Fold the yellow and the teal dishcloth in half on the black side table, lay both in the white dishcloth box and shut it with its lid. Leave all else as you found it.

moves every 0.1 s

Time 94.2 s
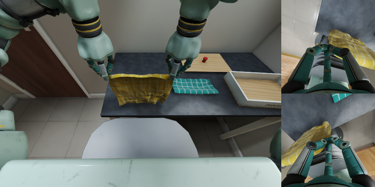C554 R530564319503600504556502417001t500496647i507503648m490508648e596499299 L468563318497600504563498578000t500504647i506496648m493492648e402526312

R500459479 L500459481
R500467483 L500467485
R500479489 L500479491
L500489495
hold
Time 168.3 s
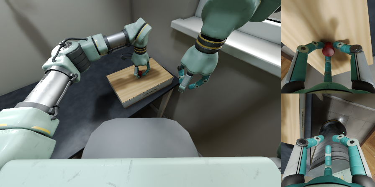C554 R541572311500600500535500406027t500479647i518510646m481511646e607501291 L498607363499600500447499585032t500526646i520487646m481488646e439554326

Lt500507501i508496501m490495501
hold
L499497499
L499490499i501500500
L498481499
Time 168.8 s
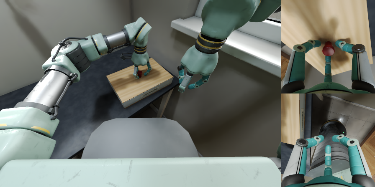C554 R541572311500600500535500406027t500479647i518510646m481511646e607501291 L498606363499600500447499585046t500531647i526485647m473485646e439553326

L496468498
L491457497
L479453493
L465455490
L453462487
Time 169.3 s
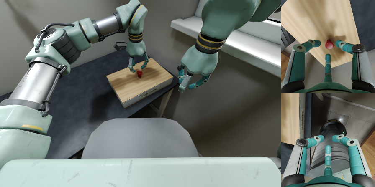C554 R541572311500600500535500406027t500479647i518510646m481511646e607501291 L492591361499600500447499585046t500531647i527485647m473485646e434543325

L446468485
L445473484
L447476484
L455480487
L466484490
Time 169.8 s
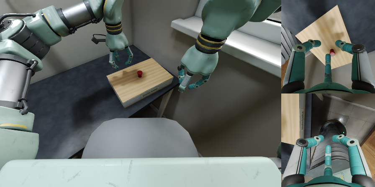C554 R541572311500600500535500406027t500479647i518510646m481511646e608501292 L472581356499600500447499585046t500531647i527485647m473485646e416537320

L479490493
hold
hold
hold
hold
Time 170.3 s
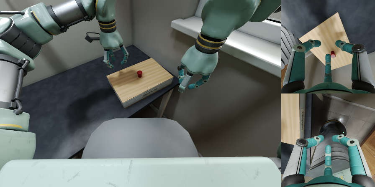C554 R541572311500600500535500406027t500479647i518510646m481511646e607501291 L469579355499600500447499585046t500531647i527485647m473485646e411535318

L499499499
hold
hold
hold
hold
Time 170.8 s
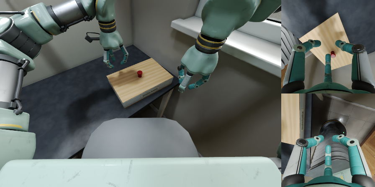C554 R541572311500600500535500406027t500479647i518510646m481511646e608501292 L468580355499600500447499585046t500531647i527485647m473485646e411535318

done
